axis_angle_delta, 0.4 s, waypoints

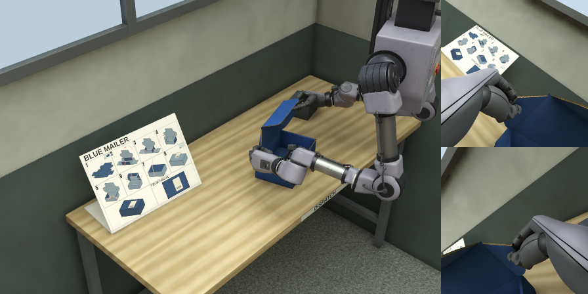R 440 -166 184, 46 84 -27, 88 -46 9, 0, tips 15 38 124, 21 51 125, 5 51 126, -11 51 122, -28 49 110. L 442 171 182, 46 -84 -29, -89 -45 -10, 0, tips 14 -39 124, 21 -52 125, 5 -52 125, -11 -52 122, -28 -48 110. Base. Camera -257 1810 1451, 38 -72 -58, -89 -46 -1

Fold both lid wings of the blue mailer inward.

right position: -2.1 1.8 -0.1; rotation: -0.03 0.01 1.00 1.2; thumb: 0.3 1.9 -0.7; index: -0.1 -1.0 -0.4; middle: 0.0 -0.7 -0.3; ring: 0.0 -0.3 -0.2; little: 0.0 0.1 0.0
left position: -2.0 -1.9 -0.1; rotation: -0.19 -0.17 -0.97 1.3; thumb: 0.2 -1.7 -0.6; index: -0.1 0.8 -0.3; middle: 0.0 0.7 -0.4; ring: 0.0 0.4 -0.1; little: 0.0 0.0 0.0
base: 0.0 0.0 0.0
